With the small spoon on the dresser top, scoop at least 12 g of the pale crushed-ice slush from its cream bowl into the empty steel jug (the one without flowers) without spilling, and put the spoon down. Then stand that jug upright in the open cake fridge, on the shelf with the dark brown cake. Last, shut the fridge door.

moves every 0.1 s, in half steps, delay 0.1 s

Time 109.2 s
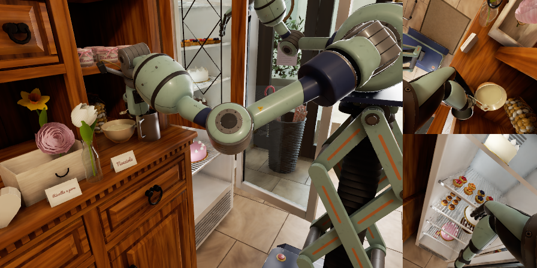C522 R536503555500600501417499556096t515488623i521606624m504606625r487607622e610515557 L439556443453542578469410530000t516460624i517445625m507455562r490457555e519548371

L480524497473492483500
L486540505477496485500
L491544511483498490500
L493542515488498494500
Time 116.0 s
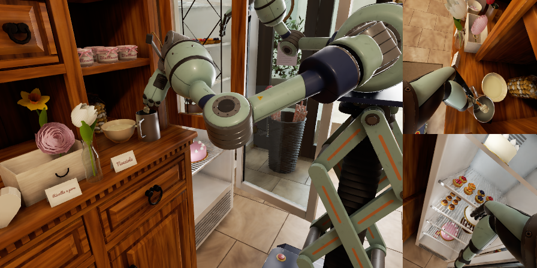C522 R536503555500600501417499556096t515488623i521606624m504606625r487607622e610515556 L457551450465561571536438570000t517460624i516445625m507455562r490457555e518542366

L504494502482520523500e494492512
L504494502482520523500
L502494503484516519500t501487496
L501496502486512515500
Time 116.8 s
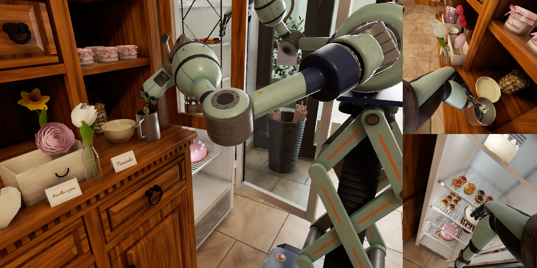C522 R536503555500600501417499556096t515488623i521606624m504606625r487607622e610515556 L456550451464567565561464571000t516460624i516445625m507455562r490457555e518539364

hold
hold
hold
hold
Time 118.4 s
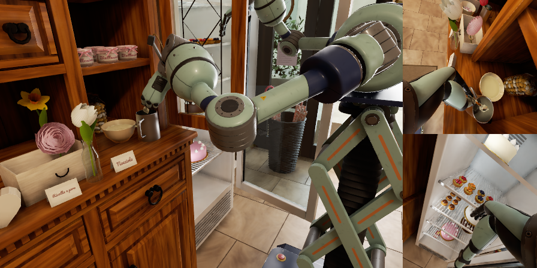C522 R536503555500600501417499556096t515488623i521606624m504606625r487607622e610515556 L456551449465556575538435566000t515460624i516445625m507455562r490457555e519541362

L503508493525482480500
L504506492525484480500
L504506492525484480500
L505506494525484480500
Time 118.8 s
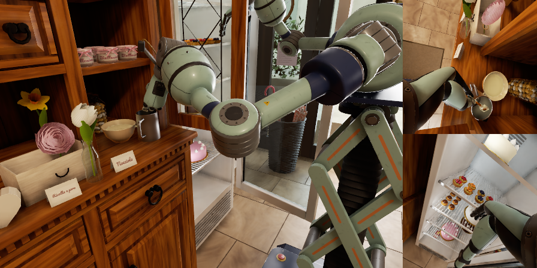C522 R536503555500600501417499556096t515488623i521606624m504606625r487607622e610515556 L456553448464547581519419556000t515460624i516445625m507455562r490457555e521544360

L507506495525484480500
L504506495525484480500
L491506494524482478500
L477506492522482479500
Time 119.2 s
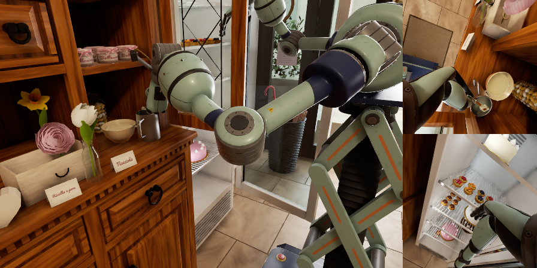C522 R536503555500600501417499556096t515488623i521606624m504606625r487607622e610515556 L456554447460537584499408540000t515460624i516445625m507455562r490457555e523547359

L457506489521482478500
L444504486518482477500
L445502485505482479500
L454502484490484480500
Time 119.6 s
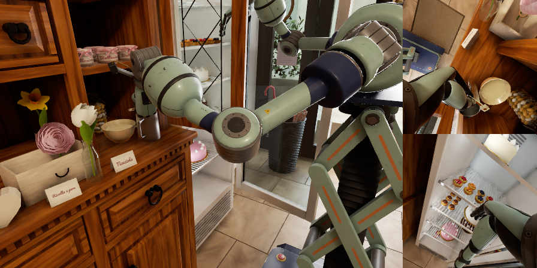C522 R536503555500600501417499556096t515488623i521606624m504606625r487607622e610515556 L445555445455533583478406526000t515460624i516445625m507455562r490457555e522549363

L462502485479488481500
L472508488474490481500
L479522495473492483500
L486538505477496485500
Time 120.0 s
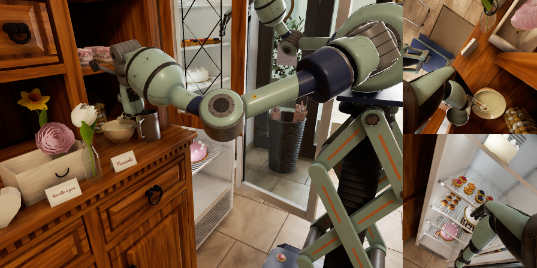C522 R536503555500600501417499556096t515488623i521606624m504606625r487607622e610515556 L436558442455552572461416537000t515460624i516445625m507455562r490457555e516542374

L491546511482498488500
L493544515488498494500
L496534515495498496500
L498526511
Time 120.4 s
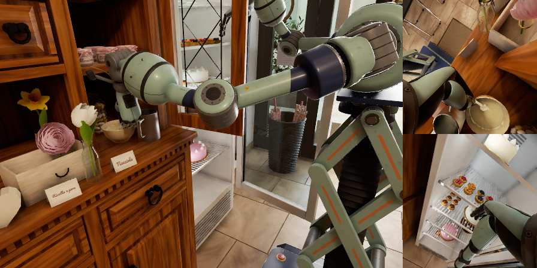C522 R536503555500600501417499556096t515488623i521606624m504606625r487607622e610515556 L433568445459564564454424546000t515460624i516445625m507455562r490457555e513538385

L501514504503500505500
L506504498510500510500
L510498493520500515500
L509498491527500517500e516530467
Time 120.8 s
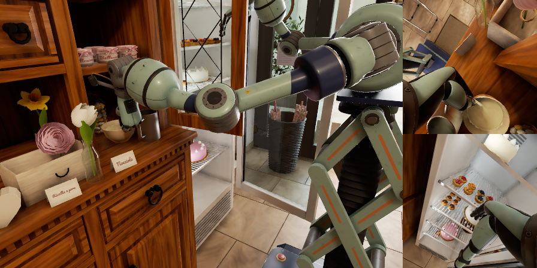C522 R536503555500600501417499556096t515488623i521606624m504606625r487607622e610515556 L433571446456559567458420543000t515460624i516445625m507455562r490457555e514541385

L509500491530500521500e518532463
L510498493531500522500
L510494493531500522500
L509488489530500521500
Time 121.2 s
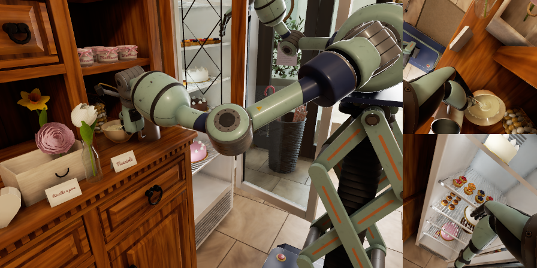C522 R536503555500600501417499556096t515488623i521606624m504606625r487607622e610515556 L434570446448536578471407524000t515460624i516445625m507455562r490457555e519549372

L511484487527500517500
L509482489522500514500
L506484491
L505486494
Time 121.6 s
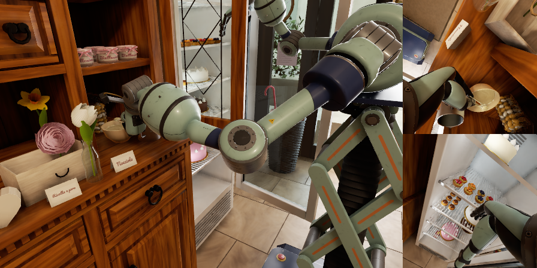C522 R536503555500600501417499556096t515488623i521606624m504606625r487607622e610515556 L435566444445515582483402507000t515460624i516445625m507455562r490457555e525555363

L505488497
L503490498501500502500
L506490498504500502500
L510492497506500505500
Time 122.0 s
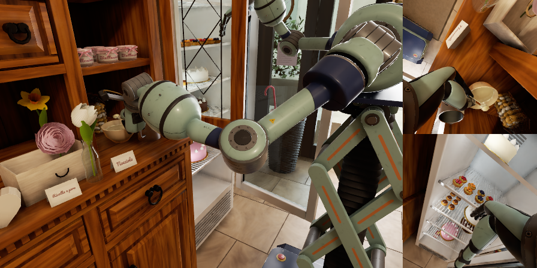C522 R536503555500600501417499556096t515488623i521606624m504606625r487607622e610515556 L435564443445514582484402506000t515460624i516445625m507455562r490457555e525555362

L515494497510500507500
L518498497514500510500
L518498497516500508500
L514498500513500508500
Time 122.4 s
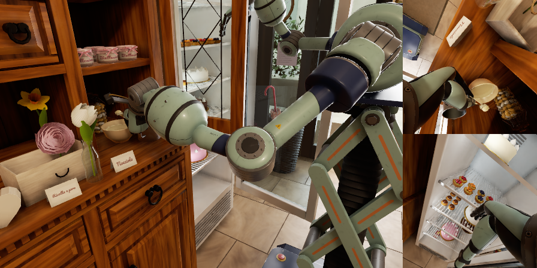C522 R536503555500600501417499556096t515488623i521606624m504606625r487607622e610515556 L438563444445504583489401498000t515460624i516445625m507455562r490457555e528558359

hold
hold
hold
hold
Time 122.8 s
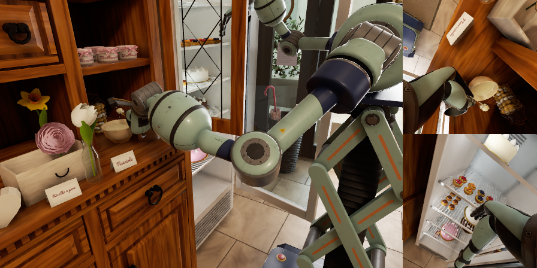C522 R536503555500600501417499556096t515488623i521606624m504606625r487607622e610515556 L439562444445499583492401494000t515460624i516445625m507455562r490457555e531560357

hold
hold
hold
hold
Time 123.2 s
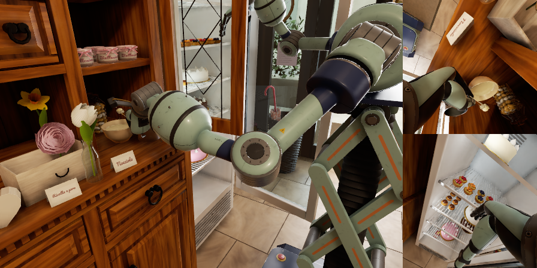C522 R536503555500600501417499556096t515488623i521606624m504606625r487607622e610515556 L439562444445499583492401494000t515460624i516445625m507455562r490457555e531560357

L510498497501500502500
L520496498
L532496500500504500500
L542496500500510500500t503487495
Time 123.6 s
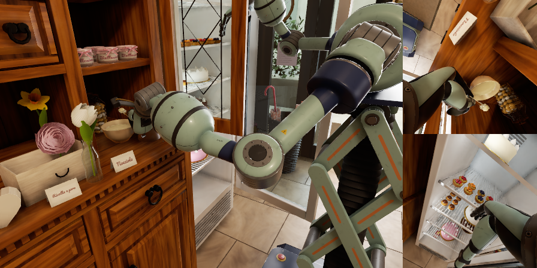C522 R536503555500600501417499556096t515488623i521606624m504606625r487607622e610515556 L441562444445499584492401493000t515460624i516445625m507455562r490457555e532560356

L550498501502514499500
L553498502501516502500
L551498503500514500500e500498497
L546496502499510498500e498498501
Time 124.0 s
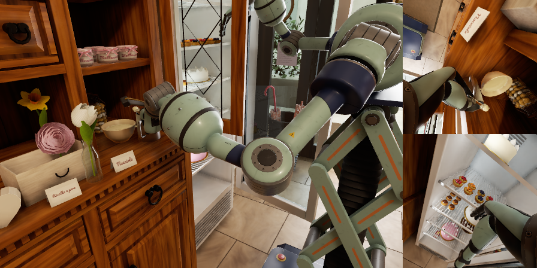C522 R536503555500600501417499556096t515488623i521606624m504606625r487607622e610515556 L452562445454499589491401494000t516460624i516445625m507455562r490457555e535561352

L536496502e497502510
L524498503
L512500499
L506498498500500500500
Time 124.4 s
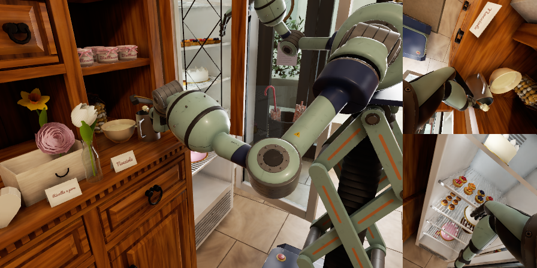C522 R536503555500600501417499556096t515488623i521606624m504606625r487607622e610515557 L458562446457500590491401495000t516460624i516445625m507455562r490457555e537560348

hold
hold
hold
hold
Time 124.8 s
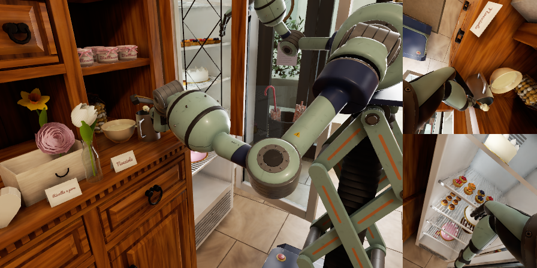C522 R536503555500600501417499556096t515488623i521606624m504606625r487607622e610515557 L459562446457500590491401496000t516460624i516445625m507455562r490457555e537560348

hold
hold
L502492496488502501500
L500484497477502502500
